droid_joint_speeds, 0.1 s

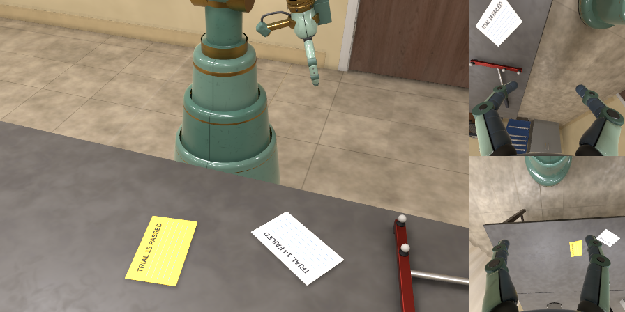R joints 101 28 -79 106 101 -102 -10, 355 -34 350, 0 0 -100, 0 100 0, 83, tips 0 -50 96, 0 49 97. L joints 73 52 -66 86 67 -107 46, 433 305 226, -8 24 -97, -95 -30 0, 64, tips 0 38 93, 0 -37 93. Torso joints 412. Camera 1067 405 561, -74 -26 -62, -33 94 0

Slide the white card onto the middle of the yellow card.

[0.00, 0.00, 0.00, 0.00, 0.00, 0.00, 0.00, 0.00, 0.000, 0.000, 0.000, 0.000, 0.000, 0.000, 0.38, -0.40, -0.24, -0.75, -0.37, 0.27, -1.40, 0.22, 0.000, 0.000, 0.000, 0.000, 0.000, 0.000, 0.000]
